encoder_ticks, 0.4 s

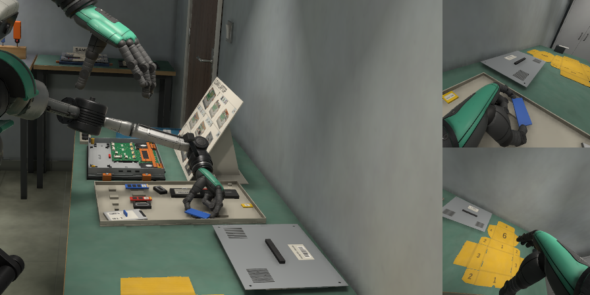R joints 8 136 41 107 121 -74 43, 438 -196 444, 0 0 -100, 100 0 0, 96, tips 15 -12 123, 21 106 124, 4 106 125, -13 107 122, -28 104 102. L joints 62 54 -59 49 135 -73 -35, 559 340 15, -30 -67 -67, -91 41 0, 39, tips 15 -12 118, 15 -90 123, 7 -44 64, -9 -41 58, -21 -41 52. Torso joints 210. Base. Camera 681 -1266 658, -5 96 -27, 99 7 8
2134,3597,2515,3265,3430,1207,2536,96,15,-12,123,21,106,124,4,106,125,-13,107,122,-28,104,102,2759,2665,1374,2600,3580,1220,1652,39,15,-12,118,15,-90,123,7,-44,64,-9,-41,58,-21,-41,52,210,0,0,2048

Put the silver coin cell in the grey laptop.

2135,3596,2515,3265,3430,1207,2536,96,15,-12,123,21,106,124,4,106,125,-13,107,122,-28,104,102,2762,2677,1376,2622,3576,1223,1666,25,15,-17,117,16,-76,123,7,-45,63,-11,-42,57,-21,-41,51,210,0,0,2048
